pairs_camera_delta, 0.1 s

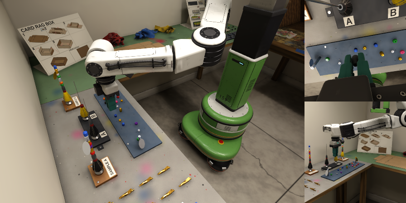R -165 17 722, 0 76 65, -54 -55 64, 13. Base. Camera 1447, 0 -76 -65

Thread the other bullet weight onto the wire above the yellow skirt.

position x=-33 y=-46 z=-15 rotation rx=+0.0 ry=+0.0 rz=+0.0 grip=-12 | base forward=+0 left=+0 turn_left=+0.0
